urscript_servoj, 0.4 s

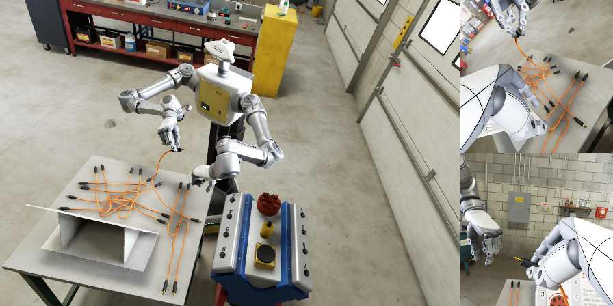R joints 76 29 -59 115 21 -65 100, 630 165 409, 27 65 -71, 88 14 46, 0, tips 17 39 133, 18 59 134, 7 49 68, -11 47 60. L joints 68 59 -27 75 109 -105 -52, 671 355 342, -3 3 -100, -2 100 3, 15, tips 15 -29 134, 17 -72 135, 7 -47 80, -11 -44 72. Torso joints 771. Base. Camera 1291 748 1200, -67 -33 -66, -55 83 14
servoj([1.3214, 0.5135, -1.0355, 2.0138, 0.3725, -1.1431, 1.7413]) # right
rq_move(255) # right
set_thumb([0.017, 0.039, 0.133]) # right
set_index([0.018, 0.059, 0.134]) # right
set_middle([0.007, 0.049, 0.068]) # right
set_ring([-0.011, 0.047, 0.060]) # right
servoj([1.1848, 1.0311, -0.4757, 1.3044, 1.8969, -1.8319, -0.8995]) # left
rq_move(218) # left
set_thumb([0.015, -0.029, 0.134]) # left
set_index([0.017, -0.072, 0.135]) # left
set_middle([0.007, -0.047, 0.080]) # left
set_ring([-0.011, -0.044, 0.072]) # left
set_torso([0.771])
set_base([0.000, 0.000, 0.0000])

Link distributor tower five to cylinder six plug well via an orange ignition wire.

servoj([1.3355, 0.6172, -0.9516, 2.0570, 0.3533, -1.0703, 1.7290]) # right
set_thumb([0.021, 0.071, 0.118]) # right
set_index([0.023, 0.029, 0.118]) # right
set_ring([-0.011, 0.046, 0.061]) # right
servoj([1.1833, 1.0314, -0.4758, 1.3050, 1.8964, -1.8312, -0.9006]) # left
set_thumb([0.015, -0.028, 0.134]) # left
set_index([0.016, -0.073, 0.135]) # left
